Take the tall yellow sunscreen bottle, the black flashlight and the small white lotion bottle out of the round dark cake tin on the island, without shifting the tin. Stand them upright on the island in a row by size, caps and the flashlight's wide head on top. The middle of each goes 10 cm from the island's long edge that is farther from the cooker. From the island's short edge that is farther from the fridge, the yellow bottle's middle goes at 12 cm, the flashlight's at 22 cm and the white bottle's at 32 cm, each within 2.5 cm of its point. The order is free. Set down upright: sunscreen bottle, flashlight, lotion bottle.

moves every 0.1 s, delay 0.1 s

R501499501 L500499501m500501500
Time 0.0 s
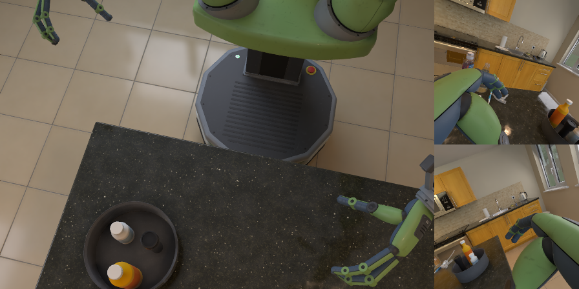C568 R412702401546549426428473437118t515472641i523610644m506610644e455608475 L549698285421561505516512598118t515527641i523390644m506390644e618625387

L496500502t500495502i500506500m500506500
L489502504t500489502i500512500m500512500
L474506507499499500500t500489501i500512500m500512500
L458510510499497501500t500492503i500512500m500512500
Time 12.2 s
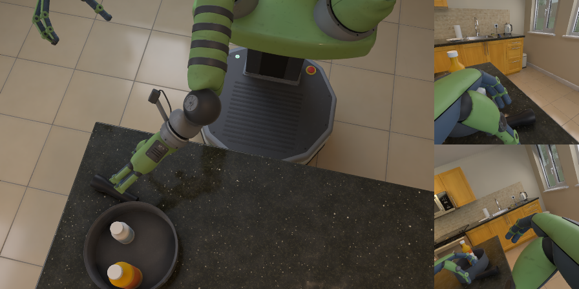C568 R412702401546549426427473437118t515472641i523610644m506610644e456607475 L439735329450586508543517589073t515503644i523415644m506415644e503669435

L478499498492498477500
L477499497492499477500
L475500497492499477500
L472502496492499478500
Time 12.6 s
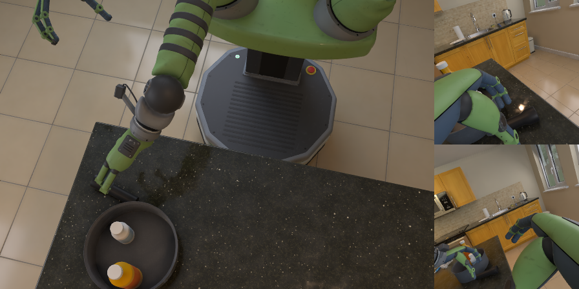C568 R412702401546549426427473437118t515472641i523610644m506610644e456607475 L432735327477597500546511588073t515503644i523415644m506415644e500678433

L468503495493499481500
L469504495495499485500
L474504496497499491500
L482503498
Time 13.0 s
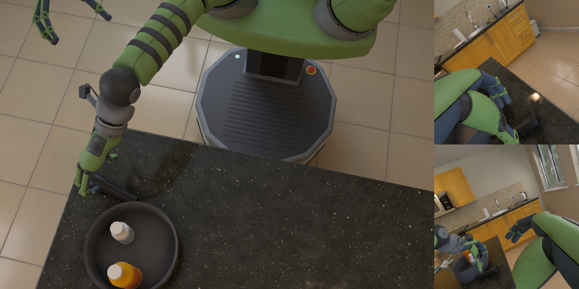C568 R412702401546549426427473437118t515472641i523610644m506610644e456607475 L424736325497600493547507588073t515503644i523415644m506415644e500686424

hold
hold
hold
hold
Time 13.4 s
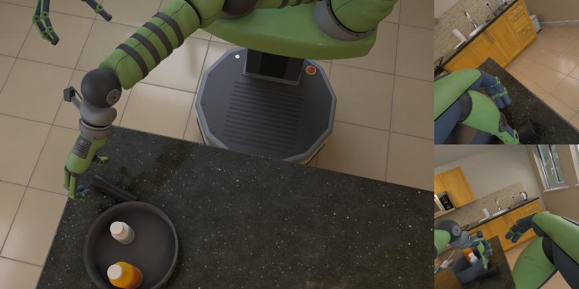C568 R412702401546549426427473437118t515472641i523610644m506610644e456607475 L419737324501600492546506588073t515503644i523415644m506415644e501690416

hold
L501505501
L502511501499501501500
L502523502497503502500e494515517
L502532502495505503500e493517524
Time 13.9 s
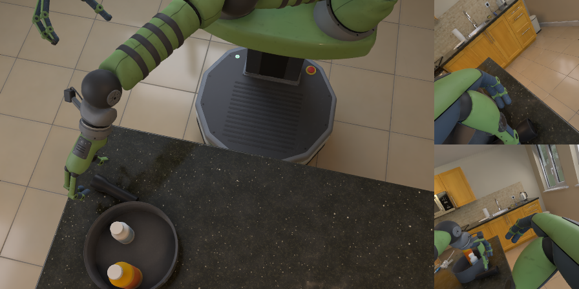C568 R412702401546549426427473437118t515472641i523610644m506610644e456607475 L419739324500600492547507588073t515503644i523415644m506415644e501690417

L502535501e495519519
L502532500497503502500e496516510
L502524499
L501516499
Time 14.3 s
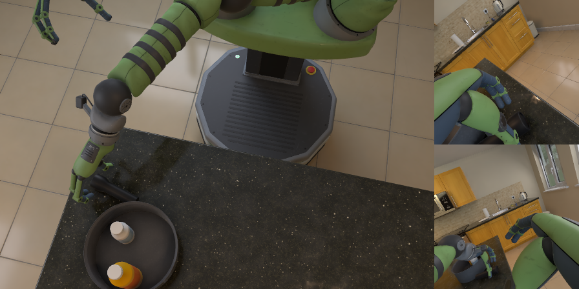C568 R412702401546549426427473437118t515472641i523610644m506610644e456607475 L419749324497599488550512586073t515503644i523415644m506415644e499695423

L501508500
hold
hold
hold
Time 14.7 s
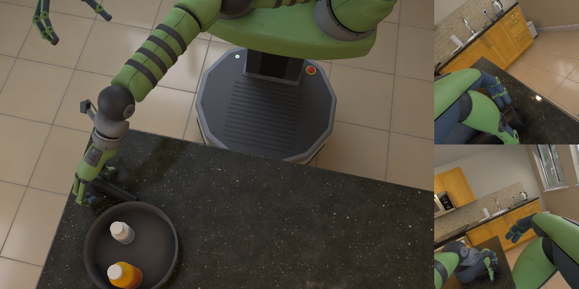C568 R412702401546549426427473436118t515472641i523610644m506610644e456608475 L419754324497599488551512585073t515503644i523415644m506415644e499698423

Lt500497500i500503500m500503500
Lt500495501i500505500m500505500
Lt500495501i500505500m500505500
Lt500495501i500505500m500505500
Lt500495501i500505500m500505500
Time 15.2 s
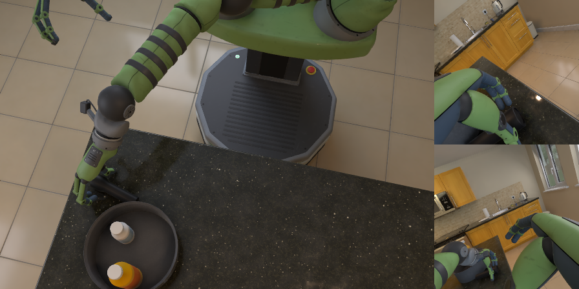C568 R412702401546549426427473437118t515472641i523610644m506610644e456608475 L419754324497599488551512585064t515498645i523420644m506419644e499698423

Lt500496500i500505500m500505500
Lt500496500i500505500m500505500
Lt500496500i500505500m500505500
Lt500495500i500505500m500505500
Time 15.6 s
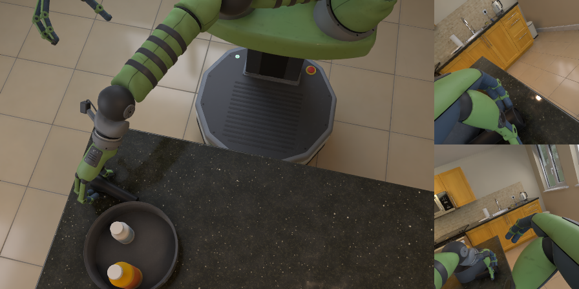C568 R412702401546549426427473437118t515472641i523610644m506610644e456608475 L419754324497599488551512585050t515492646i523427644m506427644e499698423

Lt500495500i500505500m500505500
Lt500495500i500505500m500505500
Lt500501500i499500500m500505500
Lt500501500m500505500
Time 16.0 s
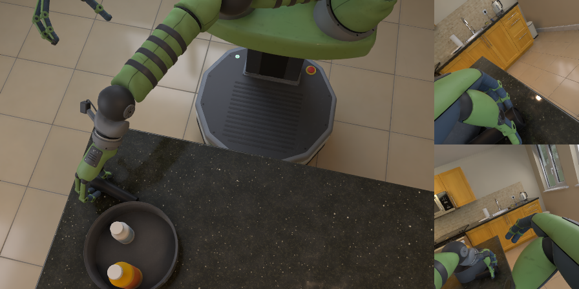C568 R412702401546549426427473437118t515472641i523610644m506610644e456608475 L419754324497599488551512585039t515486646i523431644m506433644e499698423

Lt500493501i500505499m500501499
Lt501484501i500509497m500502498
Li500509498
Lm500504499
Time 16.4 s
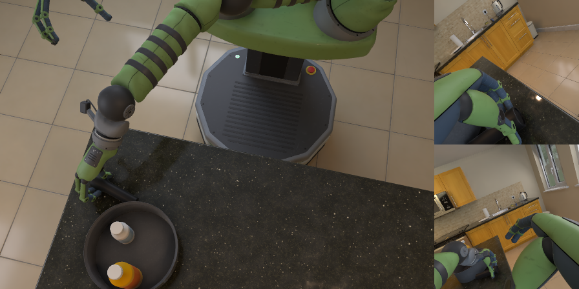C568 R412702401546549426427473437118t515472641i523610644m506610644e456608475 L419754324497599488551512585037t515485647i523432644m506433644e499698423

hold
Li498510498
Lt501488501i498510497
hold
Lt501487501m500505498
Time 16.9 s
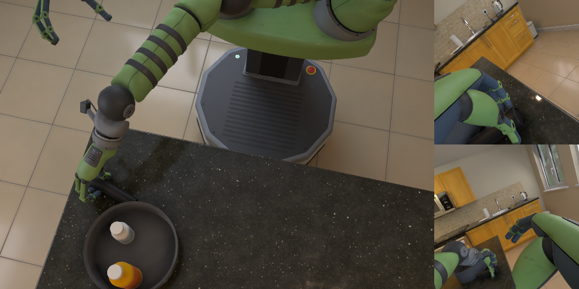C568 R412702401546549426427473437118t515472641i523610644m506610644e456608475 L419754324497599488551512585036t515483647i523432644m506433644e499698423

Lt502486501i499510497
L503495502i499511497
L505489505
L510477510500500502500
L516465516502500505500t501485500
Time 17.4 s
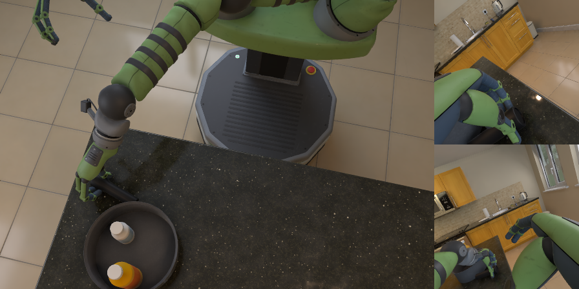C568 R412702401546549426427473436118t515472641i523610644m506610644e456608475 L420752324497599488551512585036t515483647i523432644m506434644e499697424

L522460518505499509500e501462534
L525463516508499514500t502483500i498512496m500505498e504456529
L525470511510499518500i498513496e508454521
L524475507511499521500e511453513
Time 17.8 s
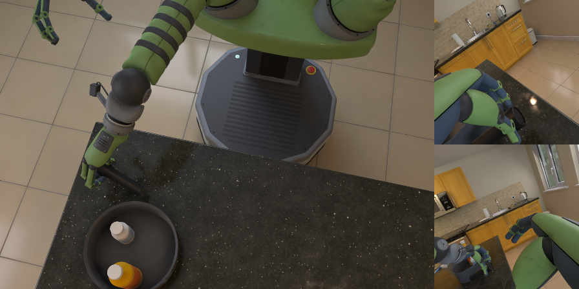C568 R412702401546549426427473436118t515472641i523610644m506610644e456607475 L425741330486599493549513586035t515483647i523432644m506434644e499686434

L522479505511499521500
L521482503511499521500
L520485502511499521500
L520487501511499521500
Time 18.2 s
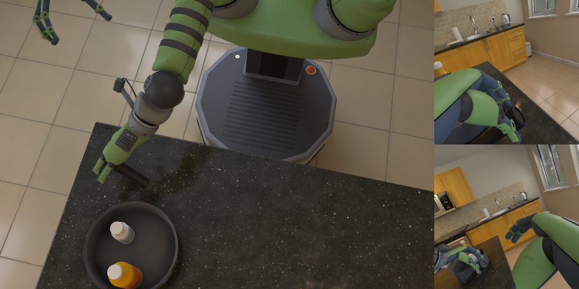C568 R412702401546549426427473436118t515472641i523610644m506610644e456607475 L431733332459591505544514589035t515483647i523432644m506434644e503668436

L520489501511499521500
L519490500512499522500e508484488
L519491499512499522500
L519492499511499522500
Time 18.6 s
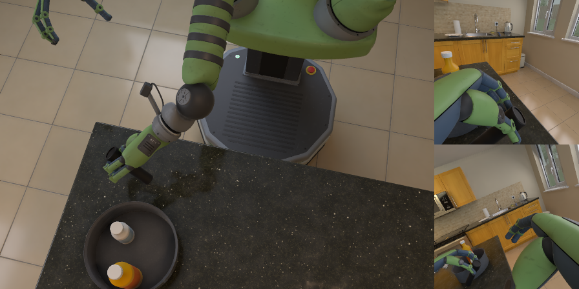C568 R412702401546549426427473436118t515472641i523610644m506610644e455607475 L435730333441579514540514591035t515483647i523432644m506434644e506662434

L520494498511499522500
L520495498511499521500
L520496498511499521500
L521498499511499521500e505499477
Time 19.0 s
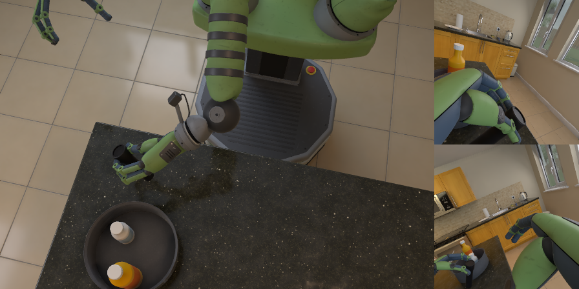C568 R412702401546549426427473436118t515472641i523610644m506610644e455607475 L441727333422558522535512593035t515483647i523432644m506434644e509659427

L521500499511500522500e504502475
L522501499511500522500e504504473
L523503499511499522500e505505471
L525505499511499522500e508504467
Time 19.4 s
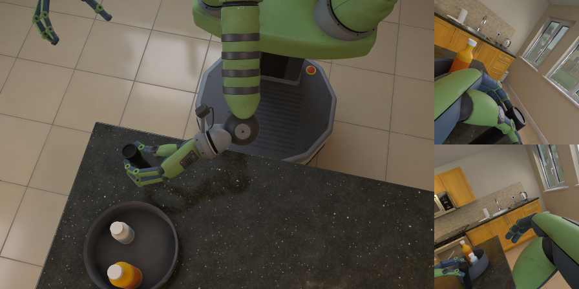C568 R412702401546549426427473436118t515472641i523610644m506610644e456607475 L446726333411537526532510594035t515483647i523432644m506434644e510659421

L528510500511499520500e514500459
L532515501509500517500e521496451
L530517501507500513500e522495453
L523516502504500508500e518497463
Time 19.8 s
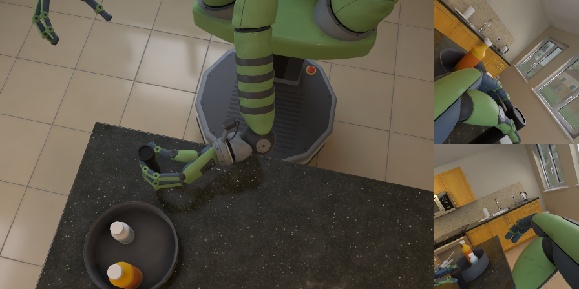C568 R412702401546549426427473436118t515472641i523610644m506610644e456608475 L455730333405512528529506596035t515483647i523432644m506434643e516659405

L514511502e511500477
L507506502e506500489
hold
hold
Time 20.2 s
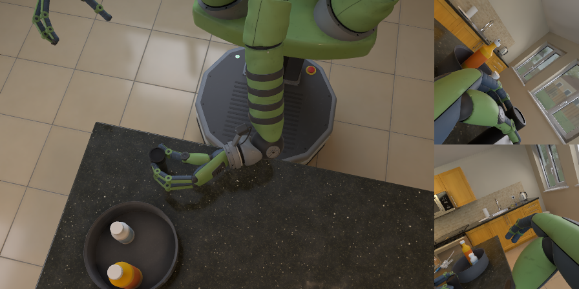C568 R412702401546549426427473437118t515472641i523610644m506610644e456608475 L459733333404508528529505596035t515483647i523432644m506434643e519658400

L501499501
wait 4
L500499501
hold
hold
hold
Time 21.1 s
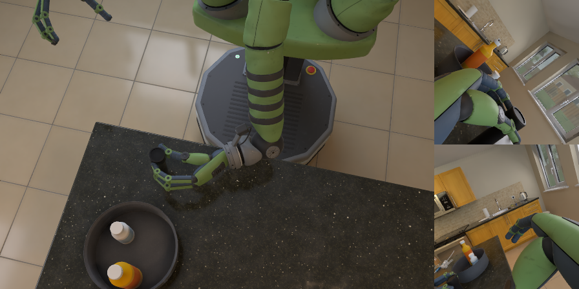C568 R412702401546549426427473437118t515472641i523610644m506610644e456608475 L458733333404508528529505596035t515483647i523432644m506434643e519659400

hold
L502500501
L502503501e502501495
L502505501e503501492
L501506500e505501490
L501506500e505501490
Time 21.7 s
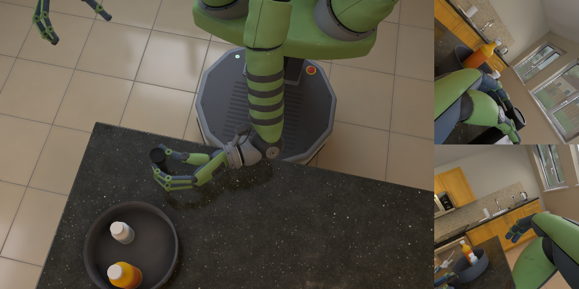C568 R412702401546549426427473437118t515472641i523610644m506610644e456607475 L458734333404508528529505596035t515483647i523432644m506434643e520659399

L501506501e505502491
Le503501494
L502498501e499500502
hold
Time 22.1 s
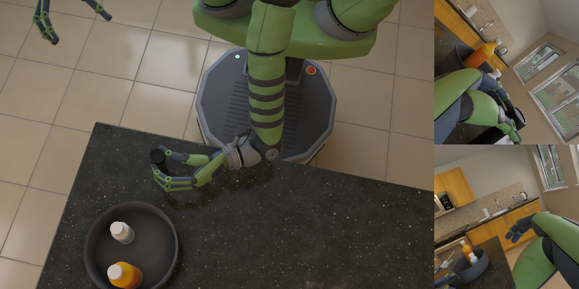C568 R412702401546549426427473437118t515472641i523610644m506610644e456608475 L458735333404508528529506596035t516483647i523432644m506434643e521659396

hold
hold
hold
hold
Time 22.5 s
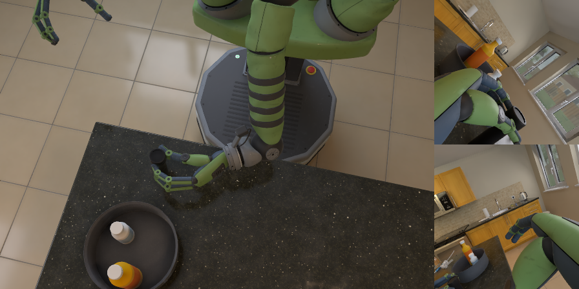C568 R412702401546549426427473436118t515472641i523610644m506610644e456608475 L458735333404508528529505596035t515483647i523432644m506434643e521659397

L501499501t501492500i499507498m500502499
Lt501500500i500500501m500501500
Lt500501500i500499500m500499500
Lt500502500i500499500m500499500
Lt500502500i500498499m500498500
Lt500502500i500498500m500497500
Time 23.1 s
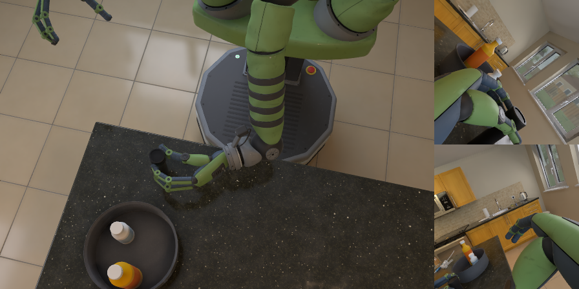C568 R412702401546549426427473437118t515472641i523610644m506610644e456608475 L458735333404508528529505596040t516485646i523429644m506432644e521659397

Lt500509500i500493500m500492500
Lt500514499i500488500m500487500
Lt500515498i500488500m500487500
Li500493500
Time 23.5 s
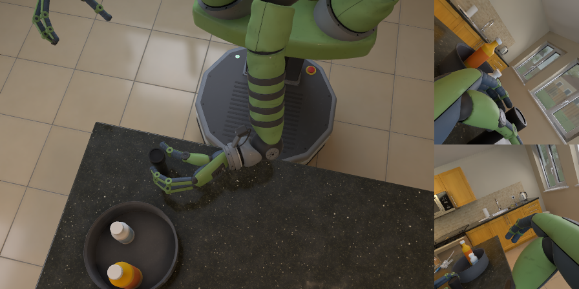C568 R412702401546549426427473437118t515472641i523610644m506610644e456608475 L458735333404508528529505596057t516494646i523422644m506423644e521659397

hold
hold
hold
hold
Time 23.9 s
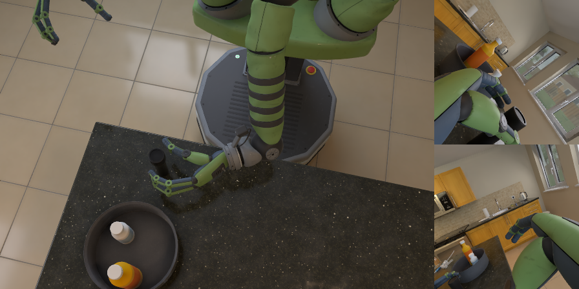C568 R412702401546549426427473437118t515472641i523610644m506610644e456608475 L458735333404508528529505596073t515503645i523415644m506415644e521659397

L505494497
L509489493
L516479484
L521472475499499499500
L522467465497497496500e515481496
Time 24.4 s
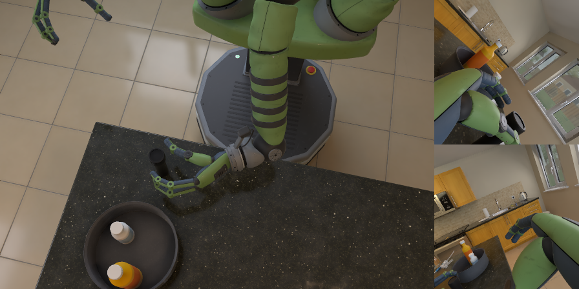C568 R412702401546549426427473437118t515472641i523610644m506610644e456608475 L460732331404508528529505596073t515503645i523415644m506415644e522657396

L518466458494495492500e512481501
L510468452492492488500e507485506
L503470448490490485500e504489507
L497474445490489484500e500495506
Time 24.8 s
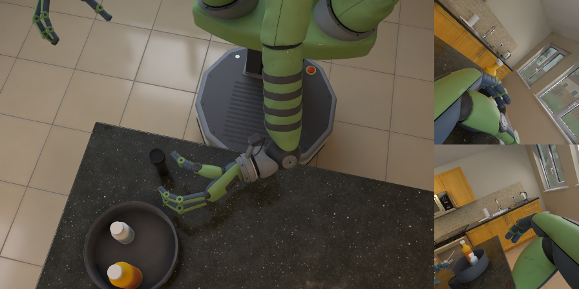C568 R412702401546549426427473437118t515472641i523610644m506610644e455607475 L466722319404517524525508596074t515504645i523415644m506415644e527651396

L492477443489489484500e497501504
L488480442489489484500e494508500
L485482441489489484500e493513495
L484483441490490486500e495518489
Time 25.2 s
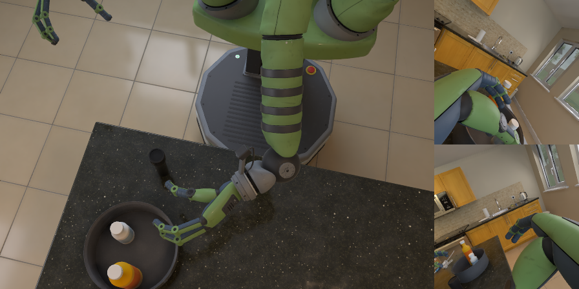C568 R412702401546549426427473437118t515472641i523610644m506610644e456607475 L465716299407536510516515598074t515504645i523415644m506415644e526650397

L483484442492491488500e498521482
L484487447494494492500e502523476
L486489455496496495500e504523473
L490492467
